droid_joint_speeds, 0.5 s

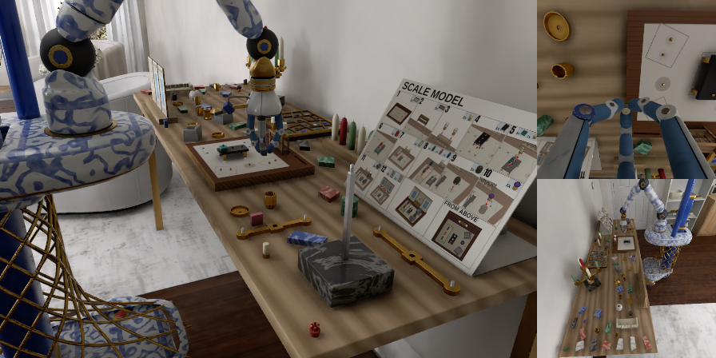R joints 17 34 1 112 -1 34 -76, 474 -124 859, 1 -1 -100, 49 87 0, 8, tips 0 -12 146, 10 6 146, -11 6 147. Torso joints 538. Base. Camera 78 -1082 1231, 36 84 -40, 92 -39 0

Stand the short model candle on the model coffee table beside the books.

[-0.51, -0.17, 0.01, 0.29, -0.02, -0.12, 0.54, 1.00, 0.000, 0.000, 0.000, 0.000, 0.000, 0.000, 0.000, 0.000, 0.000, 0.000, 0.000, 0.000, 0.000]
